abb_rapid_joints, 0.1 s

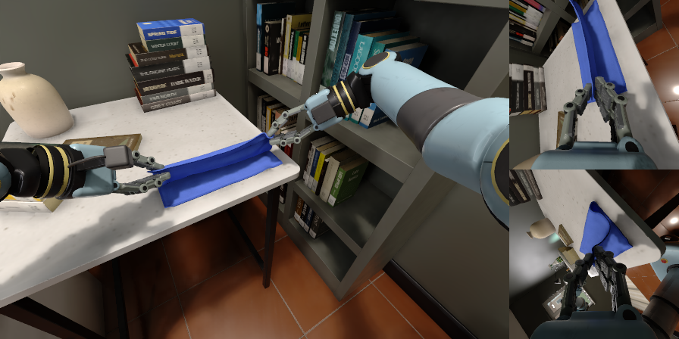R joints 49 -14 38 44 -85 -162, 574 91 821, -12 80 -59, -26 -60 -76, 3. L joints -24 33 130 -153 45 -58, 402 272 819, 74 -26 -62, -67 -31 -68, 2. Torso joints 417. Head 15 42. Camera 155 22 1100, 72 19 -67, 26 -97 0
T_ROB_R: MoveAbsJ [49.2,-14.1,38.2,44.4,-85.5,-161.7], vmax, fine, tool0;
T_ROB_R: g_MoveTo 2.5;
T_ROB_L: MoveAbsJ [-24.5,32.8,129.6,-152.5,45.0,-57.7], vmax, fine, tool0;
T_ROB_L: g_MoveTo 2.4;
Set_torso [416.6];
Set_head [15.0,42.0];

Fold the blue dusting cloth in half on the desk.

T_ROB_R: MoveAbsJ [52.5,-14.4,34.9,45.2,-85.6,-161.0], vmax, fine, tool0;
T_ROB_R: g_MoveTo 0.0;
T_ROB_L: MoveAbsJ [-23.3,37.9,130.9,-151.5,45.7,-53.6], vmax, fine, tool0;
T_ROB_L: g_MoveTo 0.0;
